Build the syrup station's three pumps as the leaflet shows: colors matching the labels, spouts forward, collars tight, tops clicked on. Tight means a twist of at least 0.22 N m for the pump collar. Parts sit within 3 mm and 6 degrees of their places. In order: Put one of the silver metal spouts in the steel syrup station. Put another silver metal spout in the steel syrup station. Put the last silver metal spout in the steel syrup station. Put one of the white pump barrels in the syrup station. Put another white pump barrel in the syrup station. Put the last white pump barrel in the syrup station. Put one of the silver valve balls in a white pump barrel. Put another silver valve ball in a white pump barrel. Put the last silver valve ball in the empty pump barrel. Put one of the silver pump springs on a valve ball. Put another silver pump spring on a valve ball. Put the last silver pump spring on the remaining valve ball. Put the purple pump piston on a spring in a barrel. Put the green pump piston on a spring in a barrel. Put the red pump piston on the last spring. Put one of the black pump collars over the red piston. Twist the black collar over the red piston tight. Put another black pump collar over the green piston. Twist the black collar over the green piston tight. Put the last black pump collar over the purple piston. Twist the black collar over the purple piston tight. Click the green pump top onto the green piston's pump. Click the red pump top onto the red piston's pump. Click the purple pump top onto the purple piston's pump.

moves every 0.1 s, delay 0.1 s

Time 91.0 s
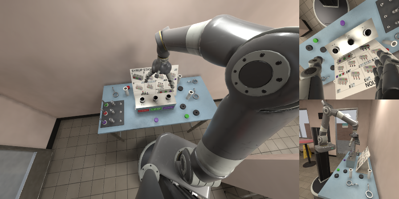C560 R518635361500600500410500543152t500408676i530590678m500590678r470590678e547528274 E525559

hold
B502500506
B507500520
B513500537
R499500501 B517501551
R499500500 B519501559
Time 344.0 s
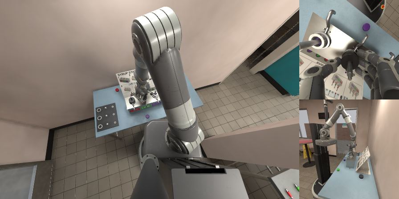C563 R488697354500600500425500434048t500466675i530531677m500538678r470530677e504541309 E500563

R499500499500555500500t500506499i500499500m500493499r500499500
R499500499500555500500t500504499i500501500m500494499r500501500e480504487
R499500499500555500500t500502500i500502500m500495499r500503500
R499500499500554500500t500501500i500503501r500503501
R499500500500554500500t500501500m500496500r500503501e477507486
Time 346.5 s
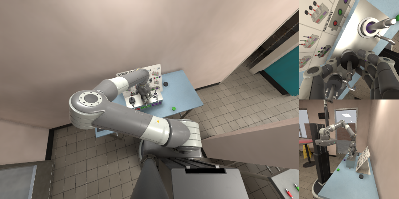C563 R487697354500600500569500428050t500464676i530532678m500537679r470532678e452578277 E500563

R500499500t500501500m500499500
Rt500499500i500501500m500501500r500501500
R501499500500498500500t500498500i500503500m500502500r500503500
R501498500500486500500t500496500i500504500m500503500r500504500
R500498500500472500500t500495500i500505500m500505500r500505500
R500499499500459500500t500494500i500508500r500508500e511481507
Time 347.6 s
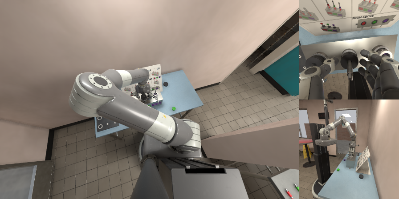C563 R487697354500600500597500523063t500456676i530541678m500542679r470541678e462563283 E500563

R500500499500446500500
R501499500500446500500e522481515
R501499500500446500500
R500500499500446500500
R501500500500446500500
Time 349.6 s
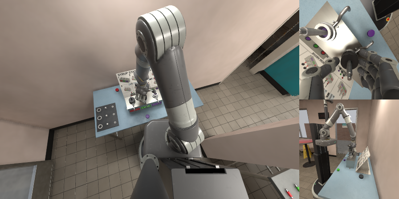C563 R487697354500600500461500408055t500460676i530538678m500538678r470538678e507541311 E500563

Rt500504499i500498500m500498500r500498500
R501500500500503500500t500508497i500497499m500497499r500497499
R501500500500514500500t500511497i500496499m500495499r500496499
R500500500500528500500t500509498
R500500499500541500500t500509499i500496500m500492499r500496500e484501491
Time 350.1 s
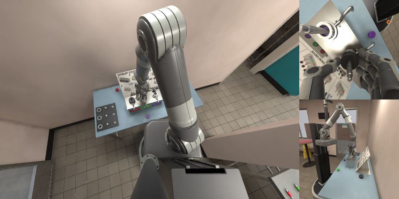C563 R487697354500600500457500410049t500465675i530533677m500537678r470533677e506541311 E500563

R500500499500550500500
R499500499500554500500t500507499i500499500m500493499
R499500499500555500500t500505499i500501500m500494499r500501500
R499500499500555500500t500503499i500502500m500495499r500502500e479504487
R499500499500555500500t500502500m500496500
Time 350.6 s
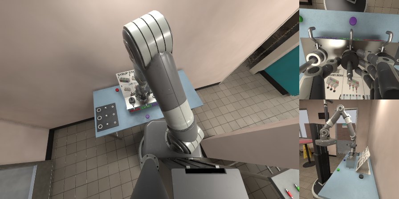C563 R488697354500600500402500481048t500465676i530530677m500537678r470530677e498542306 E500563

R499500500500554500500t500501500i500502501r500502501
R499500500500554500500m500497500e477508486
R500500500500554500500r500502500
R499500499500554500500i500501500
R500501500500554500500
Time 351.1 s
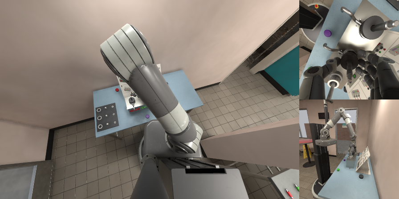C563 R487697354500600500436500577050t500463676i530533678m500537678r470533678e486546299 E500563

R500501500500555500500e474514484
R500501500500554499500m500496499
R499500500500554499500t500504499i500499500r500499500
R500500500500554500500
R500501500501554500500e477519485
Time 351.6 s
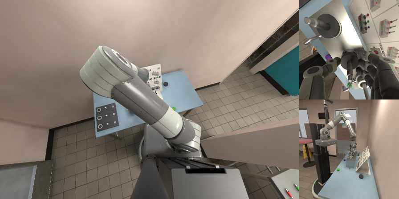C563 R487697354500600500536500593050t500464676i530533678m500537678r470533678e473553291 E500563

R500501501501554500500
R500500500500554500500e477523485
R500500501500554500500
R500501501500554500500
R501500500500554500500
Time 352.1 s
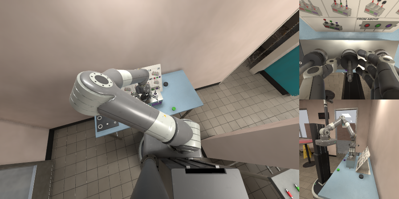C563 R487697354500600500599500515050t500464676i530532678m500537678r470532678e460565282 E500563

R501500501500553500500t500503499e482527487
R501501500500545500500
R501500500500533500500
R501500500500518500500
R500500500500506500500t500504499m500495499
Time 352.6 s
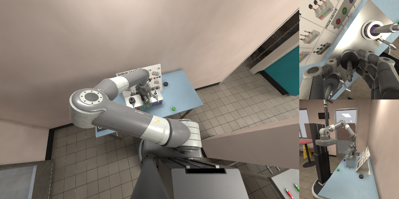C563 R487697354500600500573500432050t500464676i530532678m500537678r470532678e452578277 E500563

Rt500505499r500499500
hold
Rt500503500m500496500
Rt500501500m500499500r500501500
R501499500t500499500i500501500m500501500
Rt500498500i500503500m500502500r500503500
R500499500500498500500t500496500i500504500m500504500r500504500
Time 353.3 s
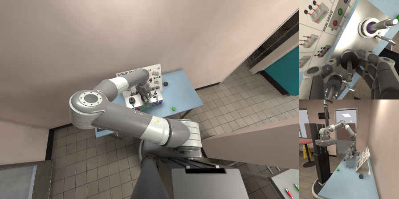C563 R487697354500600500569500428051t500463676i530533678m500538678r470533678e452578277 E500563

R500498500500486500500t500495500i500505500m500505500r500505500
R500498500500472500500t500494500i500507500r500507500
R500499499500459500500i500506500m500502500r500506500
R500500499500450500500e515477510
R500500499500446500500
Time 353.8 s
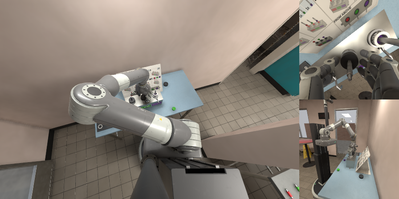C563 R487697354500600500596500471062t500457676i530541678m500542678r470540678e455572279 E500563

R500499499500446500500
R500499500500446500500e519477513
R501500500500446500500
R501500500500446500500
R501499499500446500500e523481514
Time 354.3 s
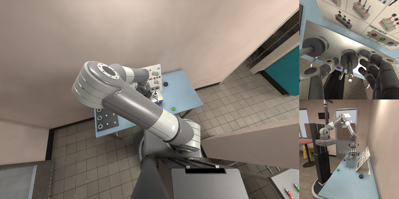C563 R487697354500600500573500569062t500456676i530542678m500542678r470541678e466559286 E500563

R501499499500446500500
R501500499500446500500
R501500500500446500500e522487514
R501500501500446500500
R500499500500446499500
